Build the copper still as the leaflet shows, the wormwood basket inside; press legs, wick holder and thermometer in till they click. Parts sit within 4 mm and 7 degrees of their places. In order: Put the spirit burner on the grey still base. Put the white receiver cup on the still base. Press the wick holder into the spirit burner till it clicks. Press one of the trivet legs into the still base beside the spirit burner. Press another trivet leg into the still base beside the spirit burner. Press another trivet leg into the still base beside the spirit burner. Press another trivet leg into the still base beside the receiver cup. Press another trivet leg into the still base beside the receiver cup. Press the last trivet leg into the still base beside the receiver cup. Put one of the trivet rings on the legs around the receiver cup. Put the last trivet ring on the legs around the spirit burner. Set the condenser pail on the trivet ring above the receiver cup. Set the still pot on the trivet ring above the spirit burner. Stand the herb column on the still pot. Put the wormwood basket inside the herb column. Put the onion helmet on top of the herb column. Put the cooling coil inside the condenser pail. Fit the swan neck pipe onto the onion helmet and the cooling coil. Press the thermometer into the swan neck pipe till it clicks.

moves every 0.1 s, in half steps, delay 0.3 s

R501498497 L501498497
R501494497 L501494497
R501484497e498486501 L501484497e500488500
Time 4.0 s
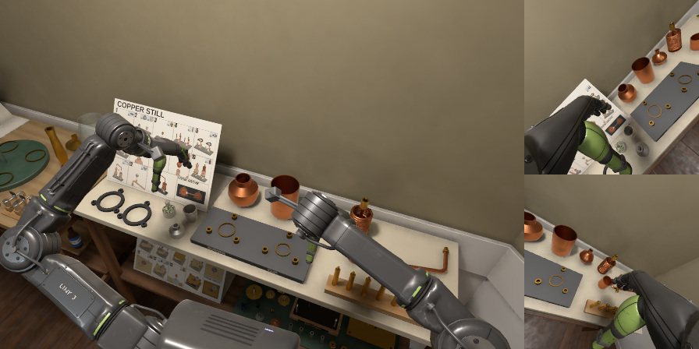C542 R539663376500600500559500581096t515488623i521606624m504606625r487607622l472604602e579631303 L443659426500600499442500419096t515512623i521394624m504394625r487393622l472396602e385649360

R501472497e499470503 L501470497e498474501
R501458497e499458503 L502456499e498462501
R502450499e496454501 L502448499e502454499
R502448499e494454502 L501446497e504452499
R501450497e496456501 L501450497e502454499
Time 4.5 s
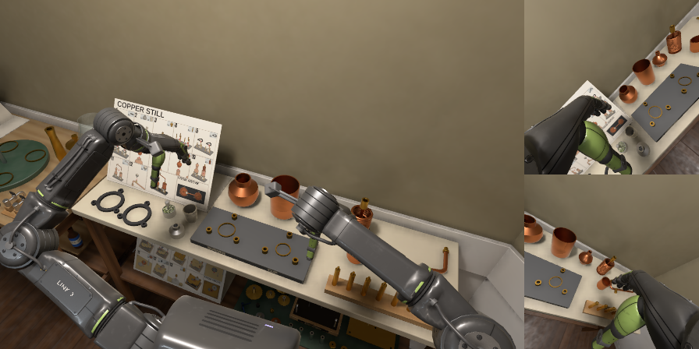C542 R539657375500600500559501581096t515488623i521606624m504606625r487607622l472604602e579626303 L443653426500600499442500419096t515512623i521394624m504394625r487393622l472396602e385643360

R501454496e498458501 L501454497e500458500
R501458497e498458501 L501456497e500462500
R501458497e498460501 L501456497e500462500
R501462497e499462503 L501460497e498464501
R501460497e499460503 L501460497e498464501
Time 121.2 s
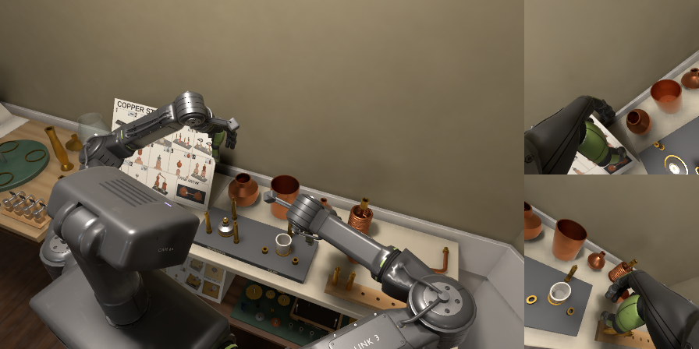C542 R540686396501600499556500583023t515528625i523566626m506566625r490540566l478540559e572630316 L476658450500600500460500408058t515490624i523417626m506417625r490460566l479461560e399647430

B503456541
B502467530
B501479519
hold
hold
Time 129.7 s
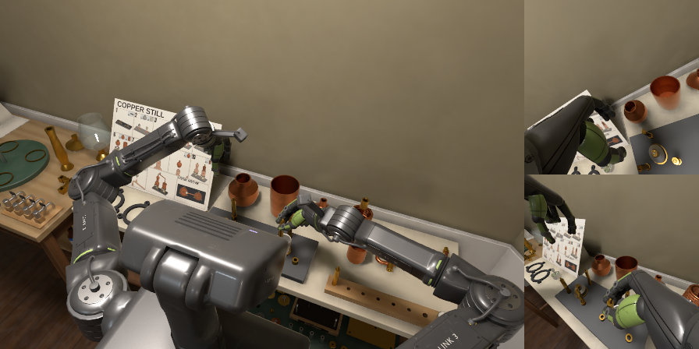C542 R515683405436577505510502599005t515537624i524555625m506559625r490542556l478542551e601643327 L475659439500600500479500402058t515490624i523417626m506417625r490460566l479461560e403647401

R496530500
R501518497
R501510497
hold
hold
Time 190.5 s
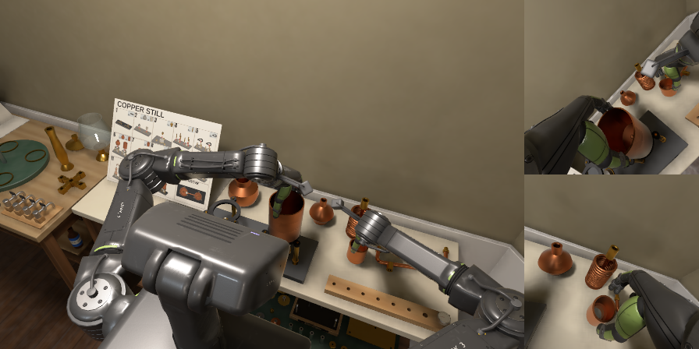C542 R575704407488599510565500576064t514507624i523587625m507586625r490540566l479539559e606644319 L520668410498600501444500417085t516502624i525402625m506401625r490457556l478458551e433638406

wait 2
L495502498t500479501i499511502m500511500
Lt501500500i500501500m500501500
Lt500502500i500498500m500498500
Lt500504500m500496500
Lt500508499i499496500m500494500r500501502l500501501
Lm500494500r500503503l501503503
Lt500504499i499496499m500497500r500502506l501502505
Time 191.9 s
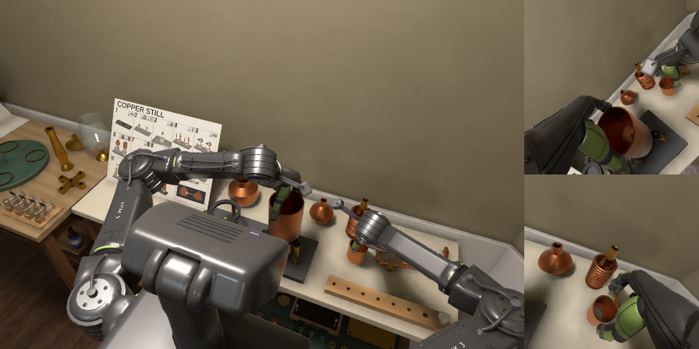C542 R575704407488599510565500576064t514507624i523587625m507586625r490540566l479539559e606644319 L519668410498600501444500417096t516512623i524394624m506393625r490460561l479461555e433639406

Lr500500502l501500502
Lr500500502
Lr500500502l501500501
Ll500500501
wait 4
L497490499
L497478499
L491464510
L479454533
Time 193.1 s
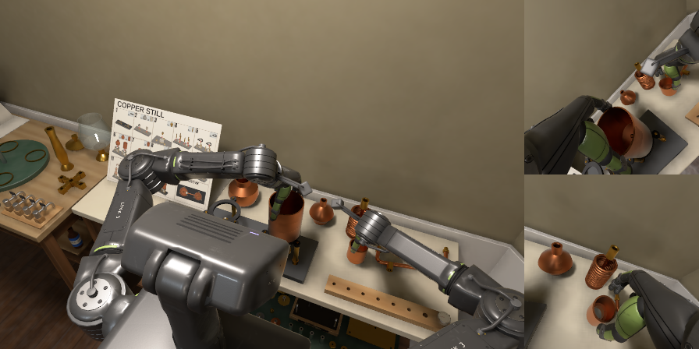C542 R575704407488599510565500576064t514507624i523587625m507586625r490540566l479539559e606644319 L519668410498600501444500417096t516512623i524394624m506393625r490460566l479461560e433638406

L464466559500498500500t499484501i500515501m500512500
L453496580499494498500
L447522592499490498500t500486500i500513500m500511500
L447534592499488498500t500495500m500510500
L448538589502488499500t500497500i500504500m500505500
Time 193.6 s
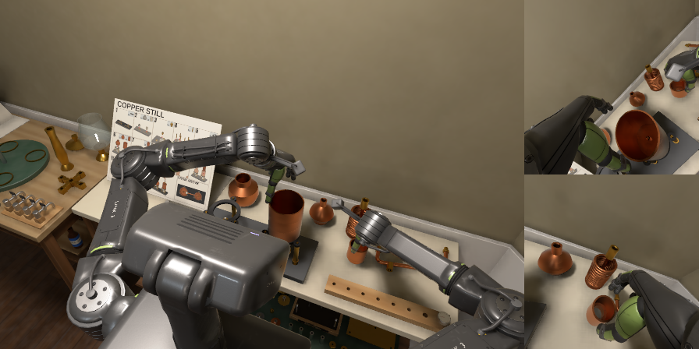C542 R575704407488599511565500576064t514507624i523587625m507586625r490540566l479539559e606644319 L513661422498600501445500416080t515499624i524407626m506403625r490460566l479461560e427637405

L449542586502488499500m500505500e464522496
L451544584502486499500
L452546581501486497500
L453554580499488498500
L456558577500490500500
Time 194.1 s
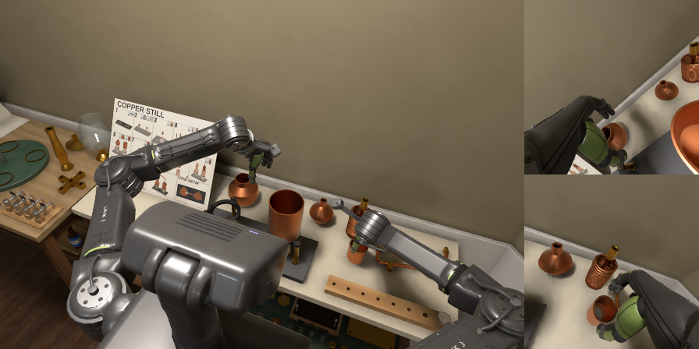C542 R575704407488599510565500576064t514507624i523587625m507586625r490540566l479539559e606643319 L501670445499600500454500411066t515494624i524413625m506412625r490460566l479461560e418643405

L463562566502494499500
L470566552
L479558533
L489542515
L497522503
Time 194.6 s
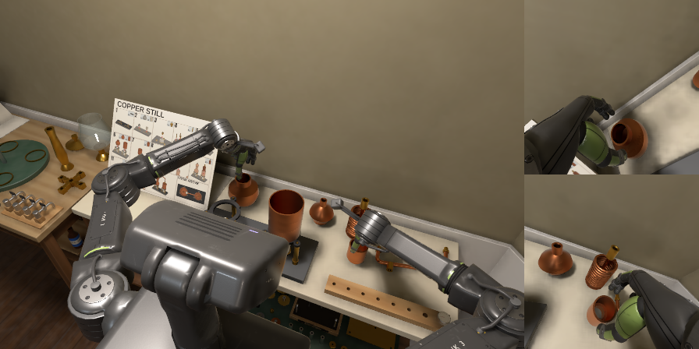C542 R574704407488599510565500576064t514507624i523587625m507586625r490540566l479539559e606643319 L489688466500600499462499408065t515493624i524413625m506413625r490460566l479461560e414652404

hold
hold
hold
L499498498
hold
hold
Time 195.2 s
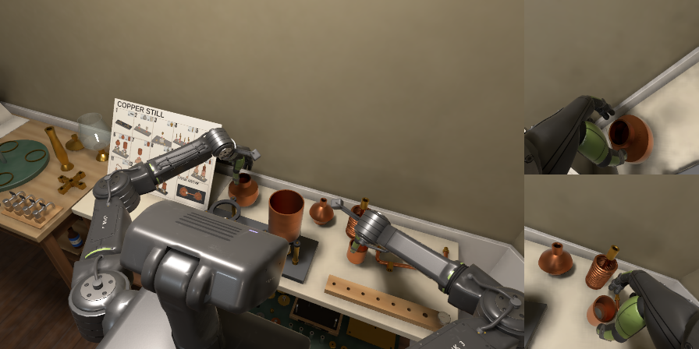C542 R575704407488599510565500576064t514507624i523587625m507586625r490540566l479539559e606643319 L488695469500600500462500408065t515493624i524413625m506413625r490460566l479461560e414655404

hold
L502508495501498502500
L502520495
L503526497e508506503
L501526497e503502501
L499514498e505504502
L499500498500500500500
hold
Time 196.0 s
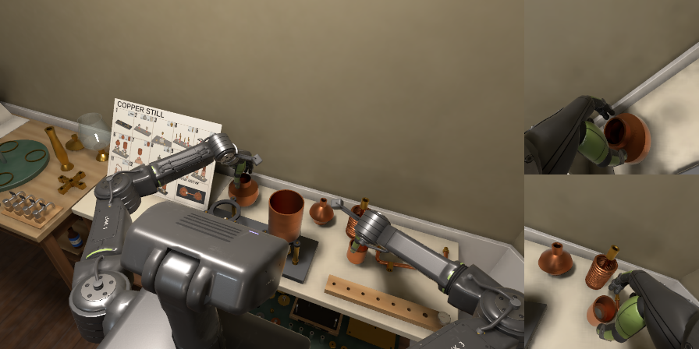C542 R574704407488599510565500576064t514507624i523587625m507586625r490540566l479539559e606643319 L488700468499600500463500407065t515493624i524413625m506413625r490460566l479461560e414656404

Lt500495500i500506500m500505500
L499498498
Lt500495500i500505500m500505500
Lt500496500i500505500m500505500
Lt500496500i500505500m500505500
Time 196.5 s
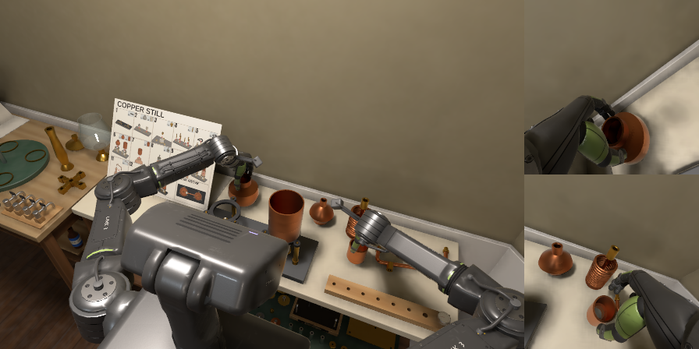C542 R574704407488599510565500576064t514507624i523587625m507586625r490540566l479539559e606644319 L488701468499600500463500407060t515491624i524416625m506416626r490460566l479461560e414656404

Lt500496500i500501500m500505500
Lt500501500m500501500
L498498496t501489499i499506499m500505498r500500499l500500499
Lt502477496i499512499m500511497r500500497l501500497
Lt502468492i499516497m500516495
Lt502470493r500500497l501499497
Lt503469492i498517497m499517495r500500497l501499497
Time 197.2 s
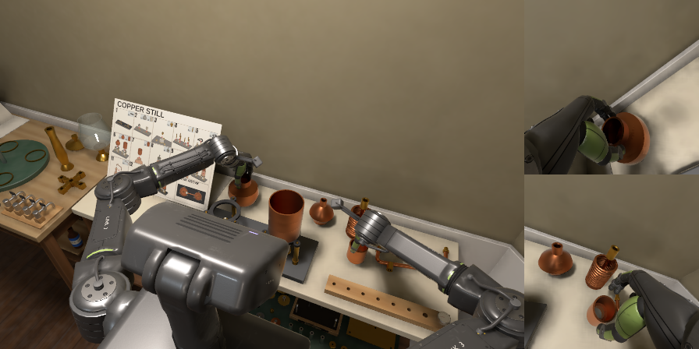C542 R574704407488599510565500576064t514507624i523587625m507586625r490540566l479539559e606644318 L488701468499600500462500407048t515485624i524422625m506422625r490460565l478461559e414656404

hold
Lr500500497l500500498
hold
L499496498r500499497l500500498
L499486498
L499468498
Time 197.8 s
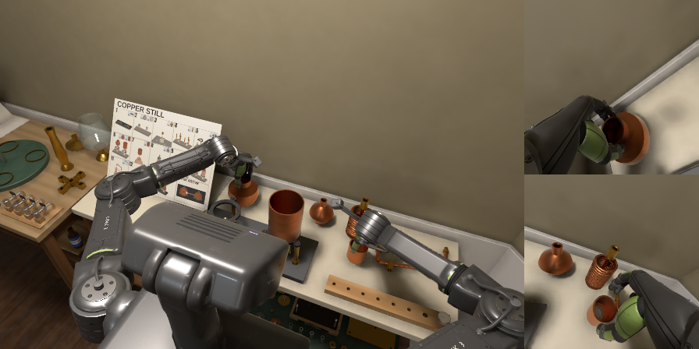C542 R575704407488599510565500576064t514507624i523587625m507586625r490540566l479539559e606644318 L488701468499600500462500407046t515484624i524423625m506422625r490460559l479460554e414656404

L500436496r500499498l500499499
L499410492
L497394484
L494390476t502468492r499498499l500499499
L488394462e493454499
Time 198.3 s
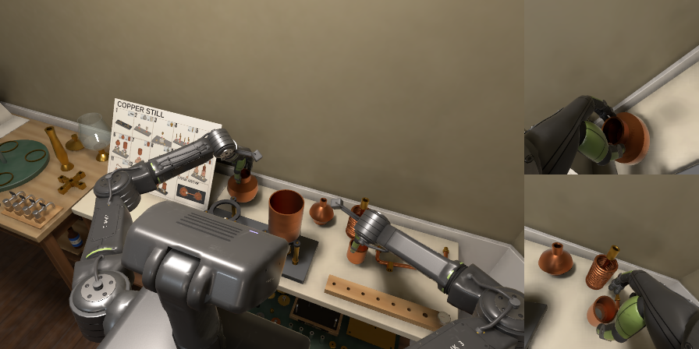C542 R574704407488599510565500576064t514507624i523587625m507586625r490540566l479539559e606644318 L488693468499600500463500407046t516484624i524423625m505423625r490458557l479460552e414654404

L484408446e482458494
L479432424e464470487
L474462407
L471484399
L472500401
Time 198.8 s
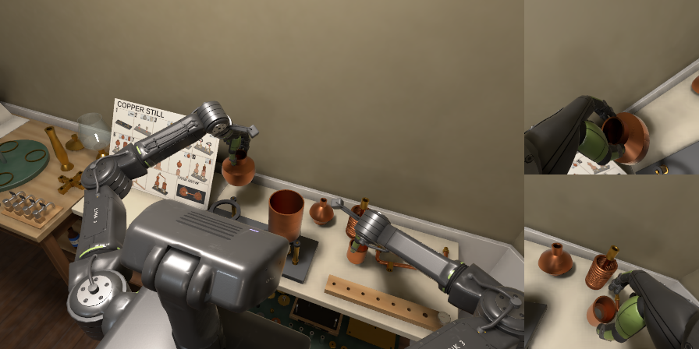C542 R575704407488599510565500576064t514507624i523587625m507586625r490540566l479539559e606643318 L485668459499600501463500407046t516484624i524423625m505423625r490457556l478458551e411643403

L475512415
L481514434t501468492m501516496
L489514453
L493512468
L497508484
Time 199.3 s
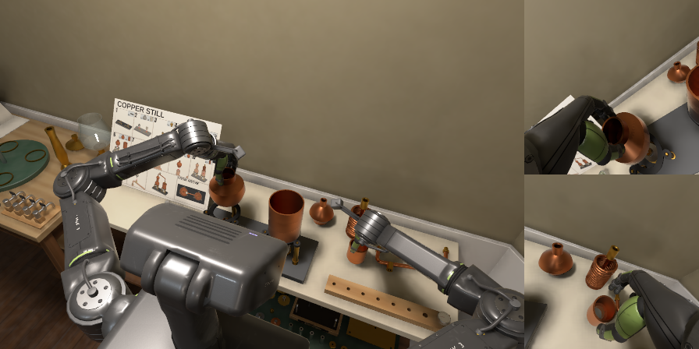C542 R574704407488599510565500576064t514507624i523587625m507586625r490540566l479539559e606644318 L478667434499600501463501407046t516484624i524423625m505423625r490457556l478458551e398643398

L499504492
hold
hold
hold
hold
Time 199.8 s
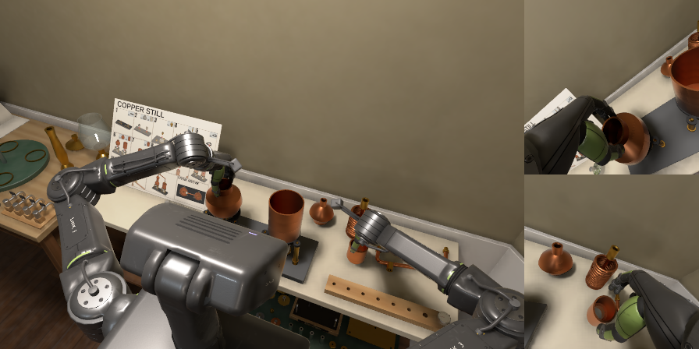C542 R574704407488599510565500576064t514507624i523587625m507586625r490540566l479539559e606644319 L476671429499600500463500407046t514484624i524423625m507423626r490457556l478458551e394645396

hold
hold
L499494498
L500498500
L500500500
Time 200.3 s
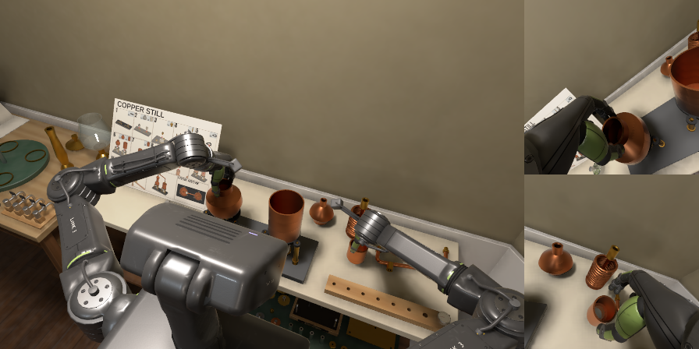C542 R574704407488599510565500576064t514507624i523587625m507586625r490540566l479539559e606644319 L476671429499600500463500407046t514484624i524423625m507423626r490457556l478458551e394645396

L500502500
L499504498
L499504498t503468491
L501504497e500498500
L501502497e500496500
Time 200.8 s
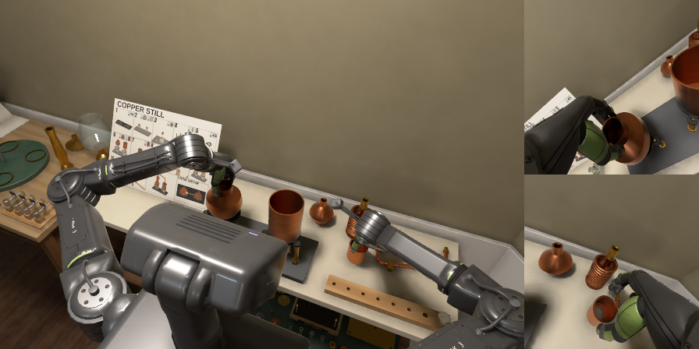C542 R574704407488599510565500576064t514507624i523587625m507586625r490540566l479539559e606644319 L476672429499600500463500407046t514484624i524423625m507423626r490457556l478458551e394645396

L501502497501500502500
L500504496
L500502496
L499498498
L500498500
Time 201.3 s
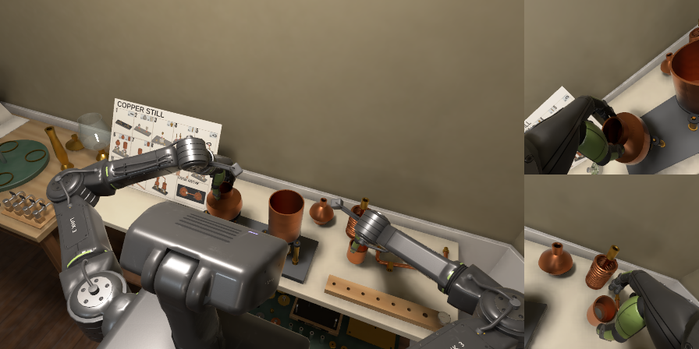C542 R574704407488599510565500576064t514507624i523587625m507586625r490540566l479539559e606644319 L477675429498600500463499407046t514484624i524423625m507422626r490457556l478458551e394645396

Lt504468492
hold
L499496498
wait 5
R499504498 L500500496t502477495i498512498m499512497
R499510498501500502500 Lt501493499i499503499m500503499
R498522496 Lt500501500i500499500m500499500
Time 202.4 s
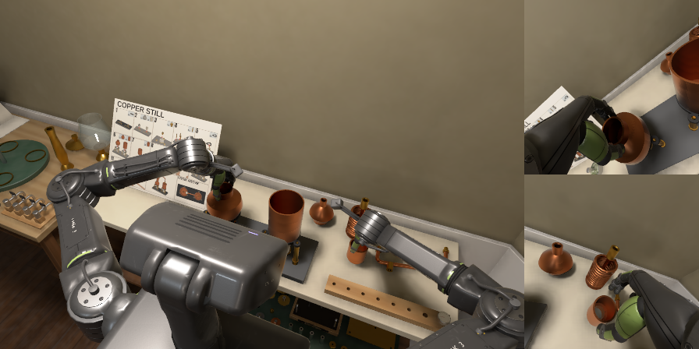C542 R574704407488599510565500576064t514507624i523587625m507586625r490540566l479539559e606644319 L477675430498600500463499407046t515484624i524423625m507423626r490457556l478458551e394646396

R501528497 Lt500503500i500497500m501497500
R501524497 Lt500506500i500495500m500495500
R499514498 Lt500511500i500489500m500489500r500501502l500501501
R499506498 Lt500507500i500493500m500493500r500502506l501502505
Lt500503500i499498500m500497500r500502504l501501504
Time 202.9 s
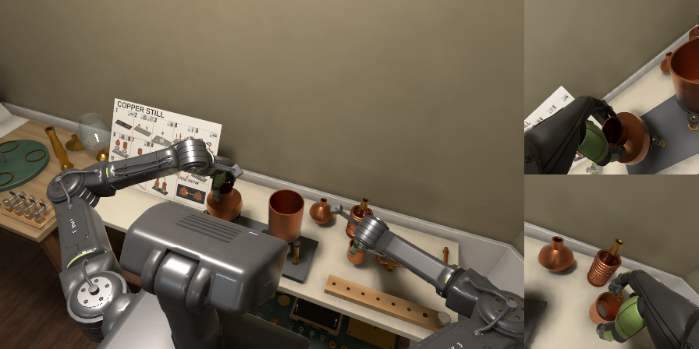C542 R574709407487599510565501576064t514507624i523587625m507586625r490540566l479539559e606646319 L477675429498600500463500407052t515487624i524420625m507420626r490457556l478458551e394646396

Lt500499500m500501500r500502506l501501506
Rt501506500i500495500m499495500 Lr500501505
Lt500499500r500501505l500501504
Rt500506500i500495500m500495500 Lr500500502
Rt500505500i500495500m500495500 Lr500500501
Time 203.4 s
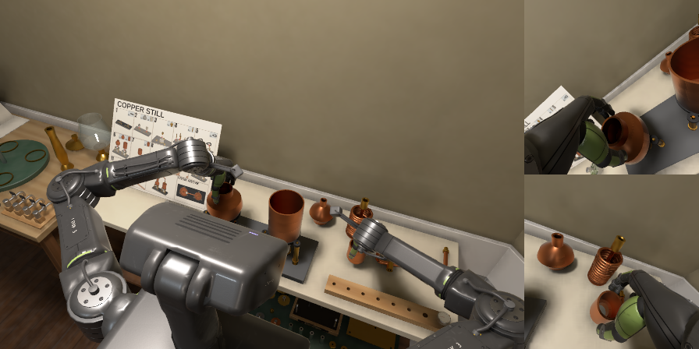C542 R574711407487599511565500576062t515508624i523586625m507585625r490540566l479539559e605647319 L477675429498600500463499407066t515494624i523413625m507412626r490460564l479461558e394646396

Ri500495500m500495500
Rt500499500i500495500m500495500
Rt500504500i500499500m500499500
Rt501513499i500496500m500497499r500501498l500500498
Rt501521497i499493499m500494498r500500497l501500497
